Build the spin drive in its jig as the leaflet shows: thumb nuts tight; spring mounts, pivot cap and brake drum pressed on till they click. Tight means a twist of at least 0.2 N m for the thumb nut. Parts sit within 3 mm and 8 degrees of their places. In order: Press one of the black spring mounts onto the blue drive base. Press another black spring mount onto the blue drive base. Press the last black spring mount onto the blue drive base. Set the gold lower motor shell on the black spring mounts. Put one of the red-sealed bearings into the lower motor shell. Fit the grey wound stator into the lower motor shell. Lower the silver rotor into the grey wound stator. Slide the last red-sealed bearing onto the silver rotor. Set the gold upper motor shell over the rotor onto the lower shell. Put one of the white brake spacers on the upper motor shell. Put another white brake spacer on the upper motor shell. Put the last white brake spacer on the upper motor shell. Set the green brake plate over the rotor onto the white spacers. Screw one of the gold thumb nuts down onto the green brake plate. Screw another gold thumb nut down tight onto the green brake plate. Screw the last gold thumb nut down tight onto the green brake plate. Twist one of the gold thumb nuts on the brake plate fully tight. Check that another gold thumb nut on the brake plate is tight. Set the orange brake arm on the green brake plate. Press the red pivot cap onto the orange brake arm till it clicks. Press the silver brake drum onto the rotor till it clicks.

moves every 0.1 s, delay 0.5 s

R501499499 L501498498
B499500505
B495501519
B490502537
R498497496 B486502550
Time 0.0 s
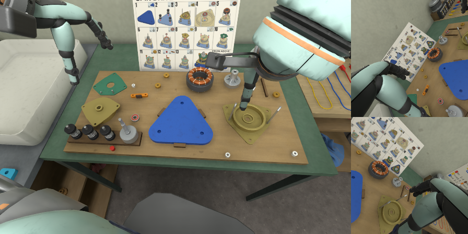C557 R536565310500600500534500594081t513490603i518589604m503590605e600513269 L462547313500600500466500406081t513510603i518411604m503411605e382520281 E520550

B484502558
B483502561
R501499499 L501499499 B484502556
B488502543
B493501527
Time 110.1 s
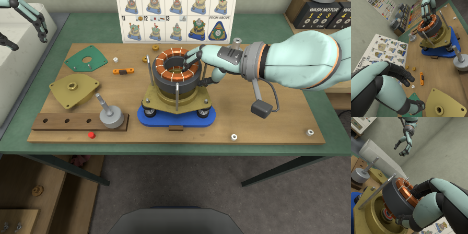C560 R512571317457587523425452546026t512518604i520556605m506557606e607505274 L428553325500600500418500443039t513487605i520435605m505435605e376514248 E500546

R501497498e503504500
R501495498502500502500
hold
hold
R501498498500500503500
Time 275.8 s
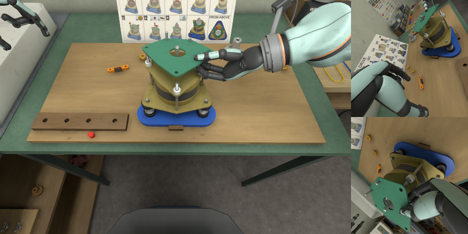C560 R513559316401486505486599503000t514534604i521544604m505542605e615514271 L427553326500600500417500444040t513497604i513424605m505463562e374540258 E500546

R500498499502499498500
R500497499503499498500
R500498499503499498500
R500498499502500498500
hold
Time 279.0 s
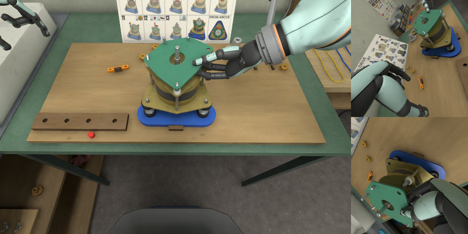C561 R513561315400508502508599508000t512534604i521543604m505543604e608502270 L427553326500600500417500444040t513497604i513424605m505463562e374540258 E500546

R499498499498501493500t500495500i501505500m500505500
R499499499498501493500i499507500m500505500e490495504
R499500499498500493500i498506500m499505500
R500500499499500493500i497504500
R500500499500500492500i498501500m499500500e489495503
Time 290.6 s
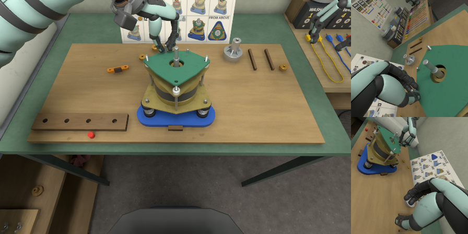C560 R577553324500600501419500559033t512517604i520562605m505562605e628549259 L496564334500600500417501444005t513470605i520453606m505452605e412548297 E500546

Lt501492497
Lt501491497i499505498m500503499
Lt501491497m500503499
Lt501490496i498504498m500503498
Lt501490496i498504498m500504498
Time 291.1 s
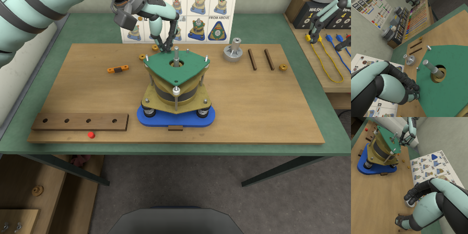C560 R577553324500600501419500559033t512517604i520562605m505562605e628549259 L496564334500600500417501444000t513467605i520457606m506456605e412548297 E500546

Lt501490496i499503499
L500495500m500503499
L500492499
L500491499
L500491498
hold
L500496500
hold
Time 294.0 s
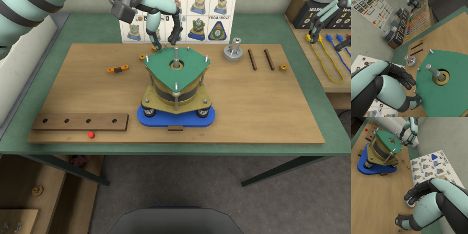C560 R577553324500600501419500559033t512517604i520562605m505562605e628549259 L496561334500600500417501444022t513478604i520443605m506443605e413545297 E500546

Le498494499
L499499498e493477496
Le490465493
Le493463492
Le496464491
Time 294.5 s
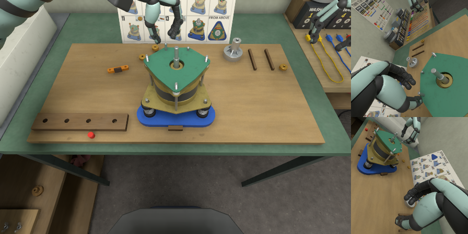C560 R577553324500600501419500559033t512517604i520562605m505562605e628549259 L496557334500600500417501444023t513478604i520443605m506442605e413543297 E500546

Le499463490
Le502464490
Le505466489
L499497498500500500500e509467490
L499498498e507477492
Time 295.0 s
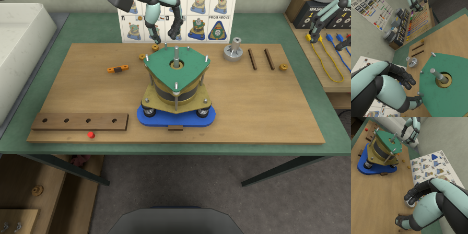C560 R577553324500600501419500559033t512517604i520562605m505562605e628549259 L496557334500600500417500444023t513478604i520443605m506442605e409529294 E500546

hold
hold
hold
hold
L495497504500496500500t500504500i500496500m500496500
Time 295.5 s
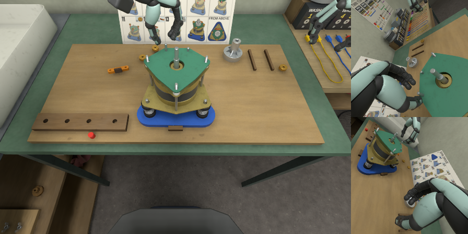C560 R577553324500600501419500559033t512517604i520562605m505562605e628549260 L496558334500600500417500444023t513478604i520443605m506442605e410509288 E500546

L490496512500492500500t500505500i500495500
L484497522500487500500m500496500
L479498531500481500500
L475498537500477500500
L472500541500475500500
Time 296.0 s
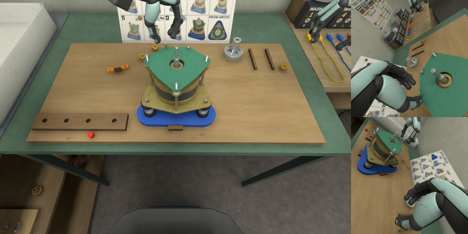C561 R577553324500600501419500559033t512517604i520562605m505562605e628549259 L495557334500600500418500443023t513478604i520443605m506442605e411506287 E500546

L471507541501474500500e512501507
L473516538501475500500e514501507
L478528530501478501500e514509511
L484540521501481501500e513516514
L490548514501484500500e514517514
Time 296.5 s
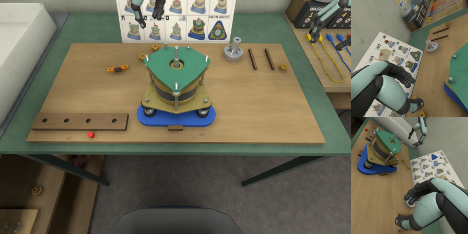C561 R577553324500600501419500559033t512517604i520562605m505562605e628549259 L485556350500600499440499420032t513483604i520438605m506438605e412506287 E500546

L494549508501486500500
L496547502501488500500
L498541500501489500500
L499530500501492500500
L499519499500495500500
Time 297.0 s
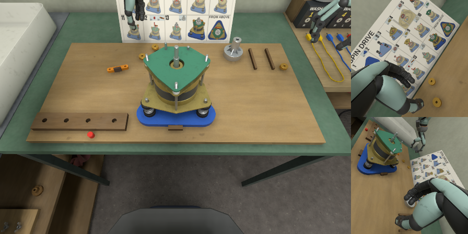C561 R577553324500600501419500559033t512517604i520562605m505562605e628549259 L474572367500600499478499402033t513483604i520438605m506438605e418509291 E500546

L499509498
hold
L499499499
hold
L499500499
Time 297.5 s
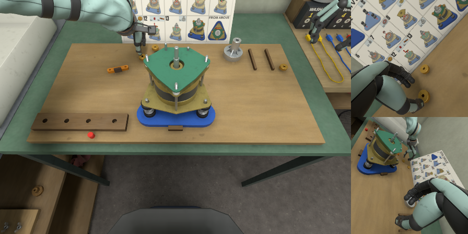C560 R577553324500600501419500559033t512517604i520562605m505562605e628549259 L472594369501600500497500400033t513483604i520438605m506438605e424517297 E500546

L499504499501500501500
L499510500
L499513500
L499512499e505509504
L499506499e505504502
hold
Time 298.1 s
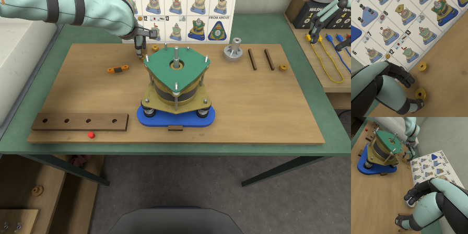C560 R577553324500600501419500559033t512517604i520562605m505562605e628549259 L472596370500600499499499400033t513483604i520438605m506438605e425519297 E500546

L499498498
Lt500498500i500502500m500503500
Lt500496500i500504500m500505500
hold
Lt500496500i500504500m500505500
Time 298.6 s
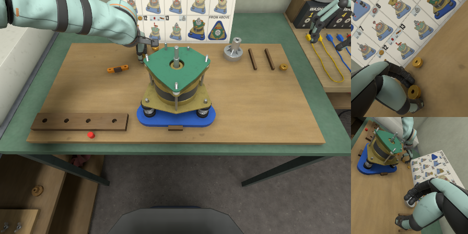C560 R577553324500600501419500559033t512517604i520562605m505562605e628549259 L472602370500600500499500400033t513483604i520438605m506438605e426522298 E500546

Li500504500m500505500
Lt500497500m500505500
Lt500502500i500504500m499500500
Li500504500
Li500504500
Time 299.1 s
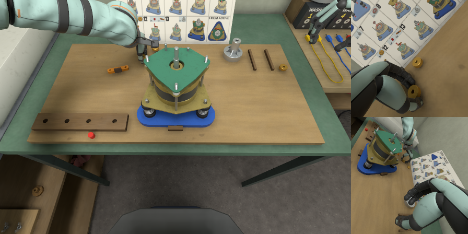C560 R577553324500600501419500559033t512517604i520562605m505562605e628549259 L472602370500600500499500400026t513480604i520441605m506442605e427522299 E500546

Lt500496500i500501500m500503499
Lt501490498i500502499m500506498
Lt501489498
Li499503499
Lt501489497i499505498m500505498
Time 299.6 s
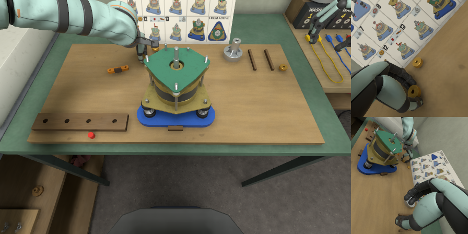C560 R577553324500600501419500559033t512517604i520562605m505562605e628549259 L472602370500600500499500400023t513481604i520446605m505444605e426522299 E500546

Lt501488497i499506498m500507498
hold
Lt501488497i499506498
L499497499
L499491499500499500500
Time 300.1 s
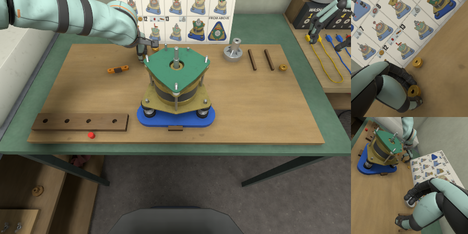C560 R577553324500600501419500559033t512517604i520562605m505562605e628549259 L472602370500600500499500400020t513478604i520446605m505446605e427522299 E500546

L499483498500497500500
L500471497500493500500
L500461497500489500500
L501453495500487500500t501486497m500507497
L501448493500486500500t501484496i499507498m500508497
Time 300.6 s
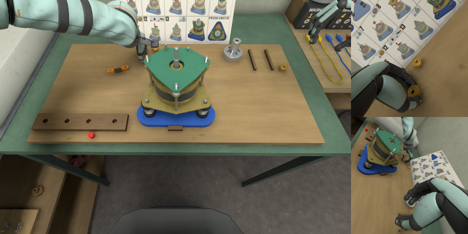C560 R577553324500600501419500559033t512517604i520562605m505562605e628549259 L472602370499600500499500400019t513478604i520447605m505447605e427522299 E500546

L501447490500484500500t501482495i499508498m500509496e513470488
L503448486500483500500t501481494i499509498m500510496
L506452478500481500500
L509459470500478500500
L511472460499475501500
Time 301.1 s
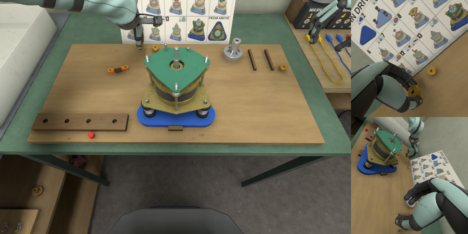C560 R577553324500600501419500559033t512517604i520562605m505562605e628549259 L473585369500600500514500401019t513478604i520447605m505447605e428512295 E500546

L513484453499472501500e528478484
L514493450500470500500e527485488
L514498450499470500500e528488489
L512500453499472501500e531489487
L511501459499476501500
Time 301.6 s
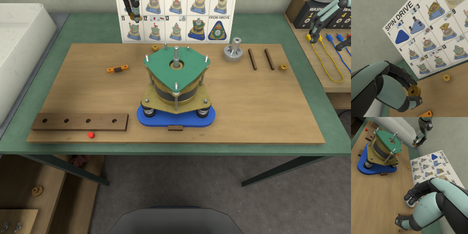C560 R577553324500600501419500559033t512517604i520562605m505562605e628549259 L476559359500600501547501412018t513478604i521447605m506447605e435494286 E500546

L507504471499483500500
L504505483499490500500
L501504492499495500500t502485495i498507497m499509496
Lt502487497i498506498m499508497
Lt502488497m499507497
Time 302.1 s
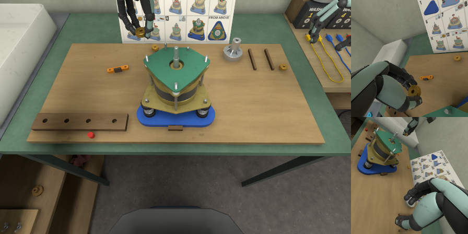C560 R577553324500600501419500559033t512517604i520562605m505562605e628549259 L483556334500600501586501448018t512478604i521447605m506447605e449483277 E500546

Lm500507497
Li499506498
L498500499
L497502499
L497502499
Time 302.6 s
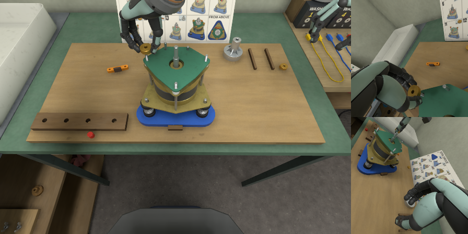C561 R577553324500600501419500559033t512517604i520562605m505562605e628549259 L486558325500600500593501465018t513478604i520447605m505447605e455481274 E500546

L498501499
L499502499
L499504499
hold
hold
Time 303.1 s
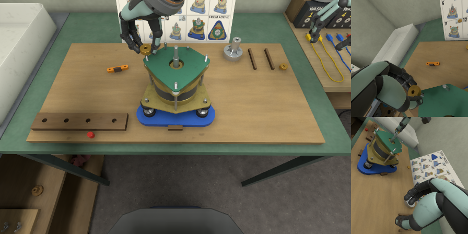C560 R577553324500600501419500559033t512517604i520562605m505562605e628549260 L485558325500600500593501464019t513479604i520447605m505447605e455481274 E500546

hold
L499501499
L499503499
L499504499
L499504499500502500500
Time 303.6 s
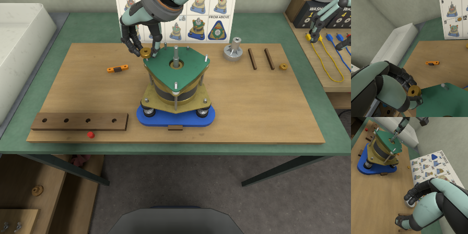C560 R577553324500600501419500559033t512517604i520562605m505562605e628549259 L485560325499600500593501464019t513479604i520447605m505447605e455482275 E500546

L499502499500512500500
L500499499499524499500
L500499499499538499500t500484495m500507497
L500500499500550499500t500483495i499507498m500508497
L499499499500555499500t500481494i499508497m500510496
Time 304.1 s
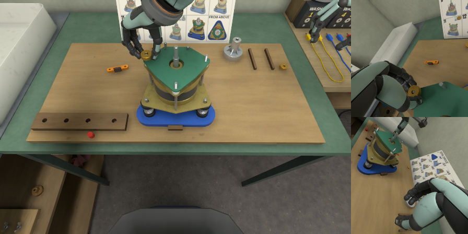C560 R577553324500600501419500559033t512517604i520562605m505562605e628549259 L485562325499600500593501464019t513478604i520447605m505447605e456483276 E500546

L499499499500556499500
L499499499500555499500
L499499498500555499500i499508498
L499500498500556499500
L499500499500556499500
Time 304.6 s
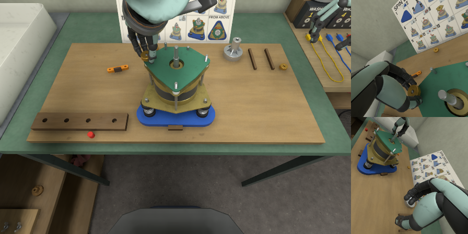C560 R577553324500600501419500559033t512517604i520562605m505562605e628549260 L485563326500600499551499414018t513478604i520447605m505446605e440483278 E500546

L498499499500555499500
L498499499500555499500
L498500500499556499500
L499500500499556499500
L499500499499556499500
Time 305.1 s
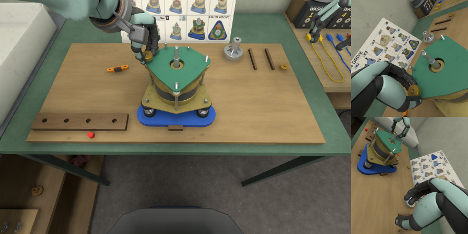C561 R577553324500600501419500559033t512517604i520562605m505562605e628549259 L486563325499600499450499414018t513477604i520447605m505446605e408500280 E500546

L499500499499554499500t500487496i498507498m499508497
L499500499499544499500t500496499i499503499m500503499e529522522
L499499499499530500500t500501500i500499500m500499500e525520517
L498500499499505500500t500501500
L499500499500481500500t499502500i500499500m500499500
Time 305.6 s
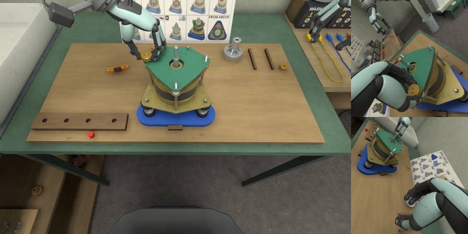C560 R577553324500600501419500559033t512517604i520562605m505562605e628549259 L486563325499600500400499501018t514477604i521446605m506446605e401519287 E500546

L498499499500461501500t499502500i500498500m500498500
L498499499500448501500t500503500i500498500m500498500
L499498499500444500500t500501500i500498500
L500498498500443499500m500499499
L500498498500443499500
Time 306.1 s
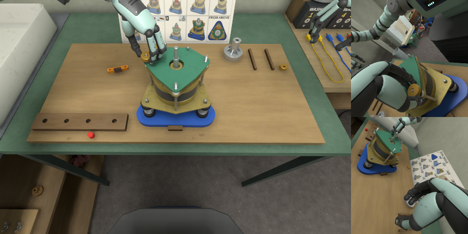C560 R577553324500600501419500559033t512517604i520562605m505562605e628549259 L485563325500600500412500547022t514478604i521444606m505444605e410530295 E500546

L500498498500443499500m500499500
L501498498501442499500
L501498499501442500500t499500500
L500498499501442500500
L500498499501442501500i499500500
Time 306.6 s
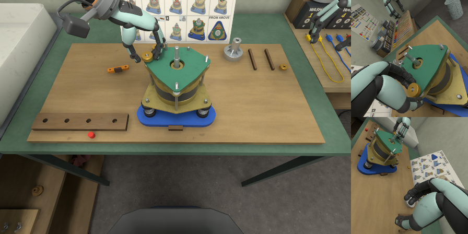C560 R577553324500600501419500559033t512517604i520562605m505562605e628549259 L485563326499600499412498452026t514480604i521441606m505442605e399520285 E500546

L500498499501442501500
L499498499501442501500
L499498499500442502500e569474490
L499497499500444502500
L499497499501454501500
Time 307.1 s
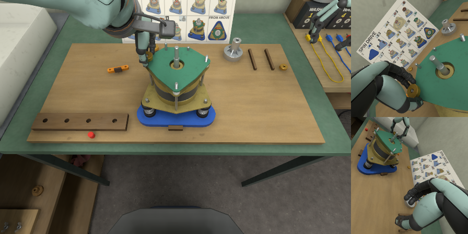C560 R577553324500600501419500559033t512517604i520562605m505562605e628549259 L486564325501600498501498400027t513480604i521441606m505441605e412502284 E500546

L499497499501467501500t500498500i500504500m500503500e540496492
L498498499501482501500t500496500i500506500m500505500
Li500506500m500505500
Lt500501501i500506500m500505500
Lt500497499i500503499m500502499
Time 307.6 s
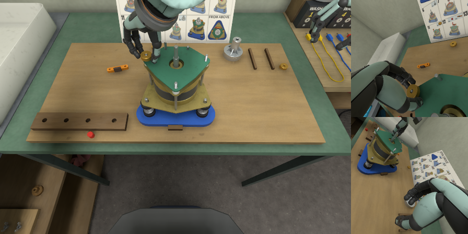C561 R577553324500600501419500559033t512517604i520562605m505562605e628549259 L485563325500600499588499452027t513480604i520441606m505441605e445486281 E500546

Lt501488497i499506498m500504498
Lt502480494i499508497m500507497
Lt502479494i499509497m499508497
L499498499500502500500i498510496m499510496
L499498499500512499500
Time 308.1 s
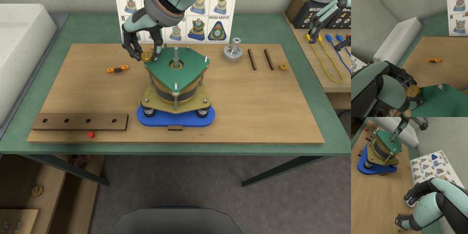C560 R577553324500600501419500559033t512517604i520562605m505562605e628549260 L485563326500600500596500473022t513480605i520446606m505446606e455485278 E500546

L499498499500525499500
L499499499500539500500t502480493i499511497
L499499499500551500500
L499498499500556499500
L499499499500557499500
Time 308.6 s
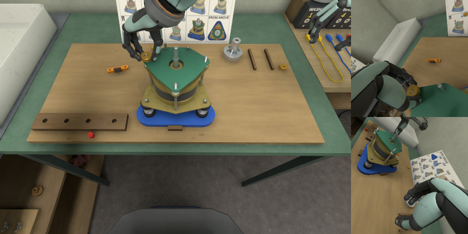C560 R577553324500600501419500559033t512517604i520562605m505562605e628549259 L485563326500600500595500469018t513477604i520447605m505446605e455485278 E500546

L499499499500557499500
L499499499500556499500
L499499499500556500500
L498499499499557500500
L498499499499557499500
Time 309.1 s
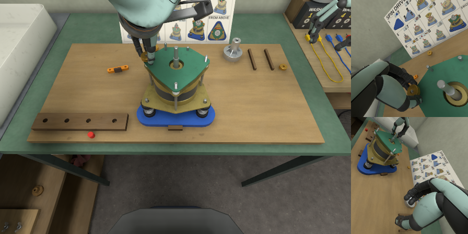C560 R577553324500600501419500559033t512517604i520562605m505562605e628549260 L486563326500600499538499407018t514477604i521447606m504446605e433488281 E500546

L498499500499557498500t499481493
L498499500499557499500
L499499500499557499500
L499499500499557499500
L499499500499555499500t499486496i498509497m500507498
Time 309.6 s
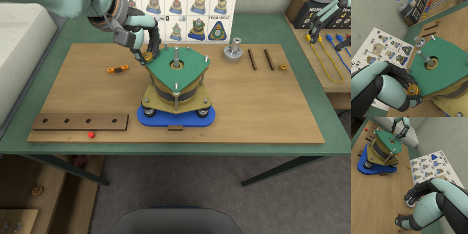C560 R577553324500600501419500559033t512517604i520562605m505562605e628549259 L486563325498600499436498424017t514477604i521447606m504446605e404506282 E500546

L499499499498546499500t500495499i499503499m500503499
L499499499499533499500t500501500i500499500m500500499e527514517
L499499500499517500500t500501500m500499500
L499499499t499502500i500499500m500499500
Lt499503500i500499500m500498500
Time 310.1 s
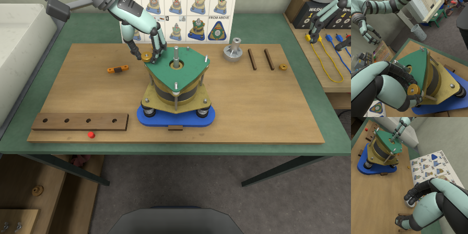C560 R577553324500600501419500559033t512517604i520562605m505562605e628549260 L485563326499600501402499521017t514476604i521446606m505446605e403524290 E500546

L499499498500500500500t500504500i500498500m500497500
Lt500502500
L499498499500498500500
L500498499500488500500
L500499498500476500500i499497499
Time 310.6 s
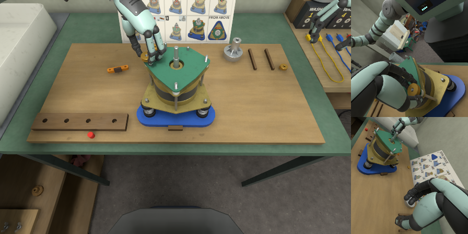C560 R577553324500600501419500559033t512517604i520562605m505562605e628549259 L485563326500600500419500558022t515478604i521443606m504444605e412530296 E500546

L498499498500461500500t499500500i499498499
L498498499500448500500
L499498499501444500500m501500500
L499498498501443500500
L500498498500443499500i500501500
